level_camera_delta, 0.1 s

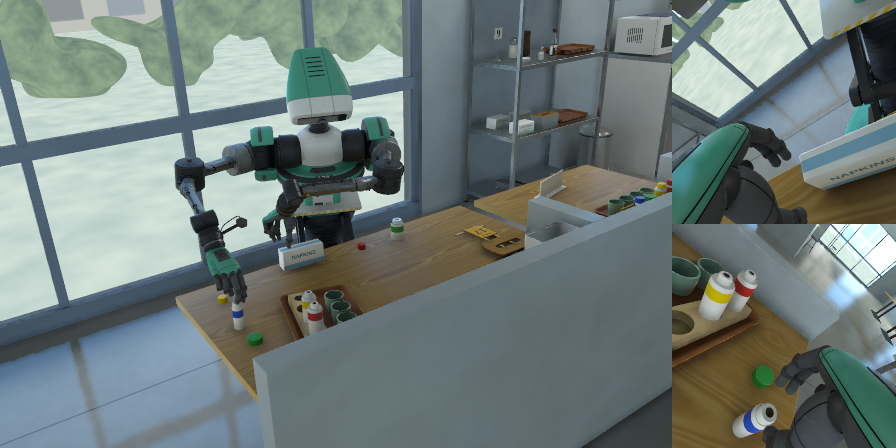R -320 808 1442, 5 100 -7, 54 -9 -84, 43, tips 15 18 124, 24 76 125, 7 76 125, -10 40 66, -21 39 60. L -216 798 1767, -1 100 0, 62 0 -78, 53, tips 14 -13 125, 24 -81 125, 6 -81 125, -10 -40 66, -22 -39 60. Base. Camera 913, -2 39 92, 100 6 0

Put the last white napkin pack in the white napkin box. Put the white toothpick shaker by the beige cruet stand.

R500500500500500500499t500501500i500500500m500500500r500500500l500500500 L500506521499516499500t500500500i500500500m500500500r500500500l501500499 B500500500
